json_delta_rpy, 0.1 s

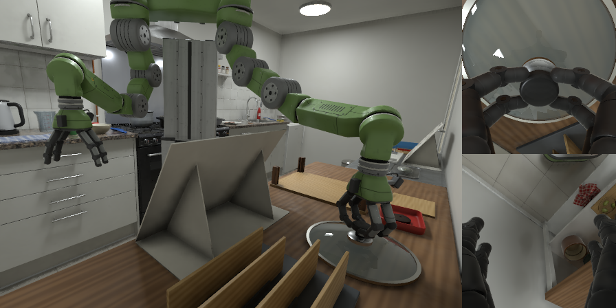R 383 -251 1000, 0 0 -100, 0 100 0, 126, tips 18 -74 147, 18 74 147, -18 74 147, -18 -74 147. L 540 531 899, 0 0 -100, 97 24 0, 21, tips 19 19 129, 18 -18 129, -18 -19 130, -18 19 130. Base. Camera 1051 209 1192, -98 0 -22, -1 100 4

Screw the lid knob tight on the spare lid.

{"left": {"position": {"x": 1.0, "y": -0.3, "z": -0.1}, "rotation": {"roll": -0.1, "pitch": 0.0, "yaw": -12.8}, "grip": 0.05}}
